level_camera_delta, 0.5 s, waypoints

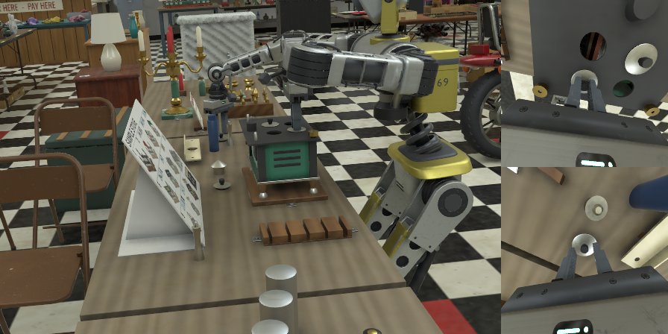R -137 560 2102, 0 100 0, -63 0 -78, 32. L 99 414 1580, 0 100 0, -11 0 99, 14. Base. Camera 596, -2 32 95, 100 6 0

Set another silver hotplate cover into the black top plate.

R500513500499501500500 L500500500500500500487 B500500500
